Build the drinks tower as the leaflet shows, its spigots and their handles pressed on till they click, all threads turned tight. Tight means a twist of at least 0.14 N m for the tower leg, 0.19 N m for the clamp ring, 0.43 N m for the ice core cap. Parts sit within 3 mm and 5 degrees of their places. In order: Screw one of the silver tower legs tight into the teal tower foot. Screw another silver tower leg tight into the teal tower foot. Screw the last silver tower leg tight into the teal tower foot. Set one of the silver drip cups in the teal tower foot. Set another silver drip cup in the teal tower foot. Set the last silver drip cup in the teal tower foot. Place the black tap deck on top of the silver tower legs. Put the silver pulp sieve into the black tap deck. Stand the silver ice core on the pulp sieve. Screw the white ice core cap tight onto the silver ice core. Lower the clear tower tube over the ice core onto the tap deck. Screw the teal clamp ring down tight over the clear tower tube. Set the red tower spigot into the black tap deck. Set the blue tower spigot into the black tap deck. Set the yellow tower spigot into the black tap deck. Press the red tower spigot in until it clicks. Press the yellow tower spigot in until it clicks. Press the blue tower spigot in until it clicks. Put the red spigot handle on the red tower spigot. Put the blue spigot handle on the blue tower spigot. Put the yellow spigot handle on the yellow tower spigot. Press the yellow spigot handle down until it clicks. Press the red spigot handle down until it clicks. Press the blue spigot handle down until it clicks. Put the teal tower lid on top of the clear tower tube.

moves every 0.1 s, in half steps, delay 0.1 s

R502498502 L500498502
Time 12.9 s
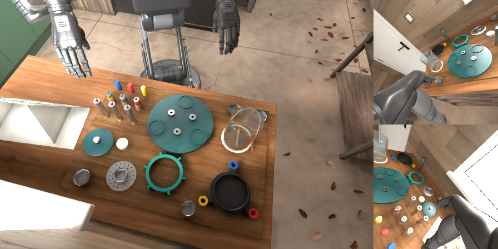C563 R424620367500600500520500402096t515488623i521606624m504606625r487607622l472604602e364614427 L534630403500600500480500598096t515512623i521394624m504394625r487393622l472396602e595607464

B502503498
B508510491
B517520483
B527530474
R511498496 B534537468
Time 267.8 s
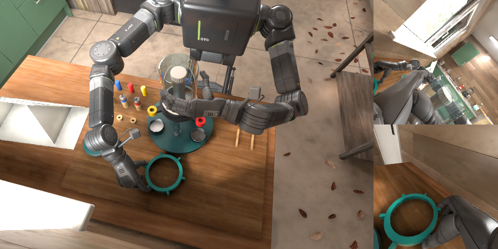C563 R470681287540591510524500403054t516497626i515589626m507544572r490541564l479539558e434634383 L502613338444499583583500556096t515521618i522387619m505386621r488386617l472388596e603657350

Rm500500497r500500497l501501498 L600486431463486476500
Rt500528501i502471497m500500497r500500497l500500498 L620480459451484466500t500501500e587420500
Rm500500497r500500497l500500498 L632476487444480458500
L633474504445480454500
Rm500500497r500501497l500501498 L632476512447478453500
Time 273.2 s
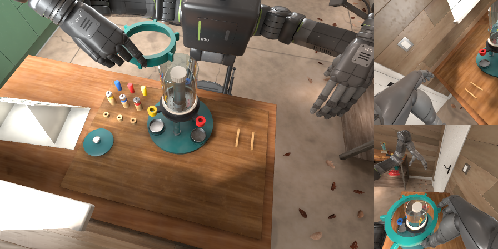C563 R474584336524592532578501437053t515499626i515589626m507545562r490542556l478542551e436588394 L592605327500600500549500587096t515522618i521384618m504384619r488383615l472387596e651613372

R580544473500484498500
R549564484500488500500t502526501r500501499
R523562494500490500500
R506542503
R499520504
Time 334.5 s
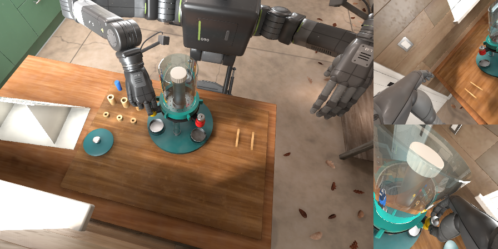C563 R475639337501600501532501405018t515529624i523561626m506563625r490543556l478542551e412603415 L592605327500600500549500587096t515522618i521384618m504384619r488383615l472387596e651614372

hold
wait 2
Li500501500
Lt500498501i501503502m500502501r500509503l500501501
Lt500494503i502506504m501505503r500543501l501522510
Lt500491505i503508505m502508505r501566480l505556505
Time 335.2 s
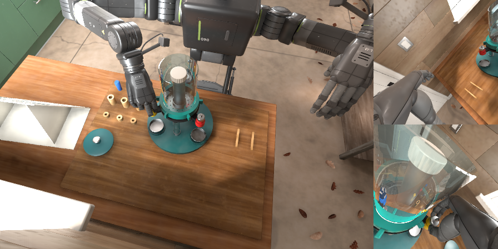C563 R475641337500600501532501405018t515529624i523561626m506563625r490543556l478542551e412604415 L592605327500600500549500587096t515522618i521385619m504384619r488385616l472387596e651614372

Lt500492504i502507504m502508505r502562456l507569477
Lr502533456l505548455
Ll502518462
Ll500502485
Lr500500494l501500495
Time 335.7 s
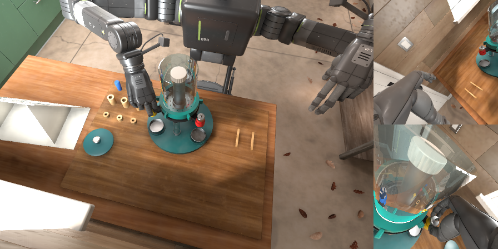C563 R475641337500600501532501405018t515529624i523561626m506563625r490543556l478542551e412604415 L592605327500600500549500587096t515512623i524393624m507393625r490460572l478462565e651614372

Rt501509498i499495498m500497499 L481500503500502500500t500489502i500506501m500506500r500499495l501499497
Rt500501500i500499500m500499500 L451506504500504500500t500483502i500511501m500511500
R498500502t500499500i500501500m500501500 L414512504500506500500t500484501i500512501m500512500
Rt500499500i500502500m500502500 L392516505500508500500t500489500i500512500m500512500
R497490504t500498500i500502500m500502500 L379520507500510500500t500489500i500512500m500512500
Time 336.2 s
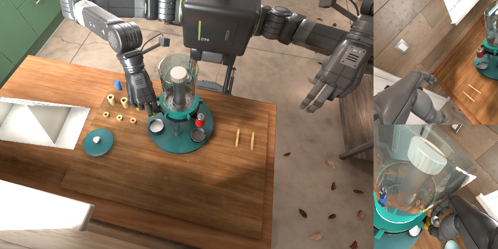C563 R475641337500600501532501405021t515527625i524562626m506563625r490543556l478542551e412604415 L584606327500600500550500586078t515497625i524405625m506404625r490460566l479461560e647613368

R497474506498500500500t500498500i500503500m500503500e501486506 L377524506500510500500t500486500i500511500m500512500e435488453
R497462506t500494500i500509500m500506500r500499504l500499503 L379526507500510500500t500486500i500512500m500512500e430490456
R497464508t500496499i500508499 L381528507498510502500t500490500i500512500m500512500e430492460
R499476506t500498500i500505500r500498507l501498506 L383532507500510502500t500491500i500512500m500512500
Ri500501500 L384536505500508500500t500491500i500513500m500512500
